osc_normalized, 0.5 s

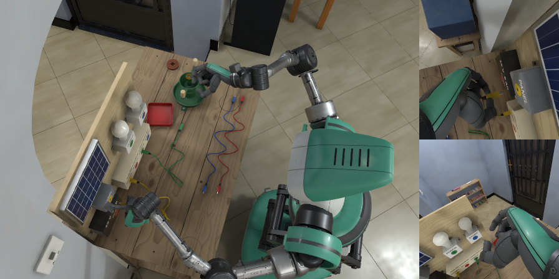R 577 -139 429, 61 53 -59, 66 -75 0, 13, tips 17 27 106, 17 66 107, 6 43 74, -10 40 65, -22 39 60. L 695 231 197, 49 -57 -67, 6 -74 67, 2, tips 18 -34 106, 19 -57 108, 6 -45 63, -10 -43 57, -22 -42 52. Base. Camera 382 490 1423, 9 -42 -90, -96 -28 4

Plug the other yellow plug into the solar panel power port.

[0.000, 0.000, 0.000, 0.000, 0.000, 0.000, 0.73, 0.000, 0.000, 0.000, 0.000, 0.000, 0.000, 0.000, 0.000, 0.000, 0.000, 0.000, 0.000, 0.000, 0.000, 0.000, 0.058, -0.002, 0.007, -0.002, -0.023, 0.001, 1.00, -0.003, 0.009, 0.005, -0.006, -0.009, 0.006, 0.000, 0.000, 0.012, 0.001, 0.005, 0.008, 0.004, 0.006, 0.008, 0.000, 0.000, 0.000]
